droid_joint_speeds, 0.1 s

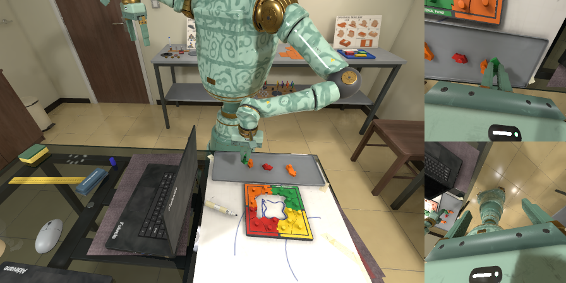R joints 121 39 -98 114 -103 110 -141, 386 -144 1207, 0 0 -100, 0 -100 0, 110. L joints -3 63 -32 122 71 -91 110, 261 333 832, 0 0 -100, 63 -78 0, 11. Torso joints 409. Base. Camera 734 708 1390, -49 -60 -63, -76 65 -3

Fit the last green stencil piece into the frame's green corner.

[0.00, -0.01, 0.00, 0.00, 0.00, 0.00, 0.01, 0.00, -0.19, 0.65, 0.12, -0.44, 0.27, 0.97, -2.61, 0.94, 0.000, 0.000, 0.000, 0.00]
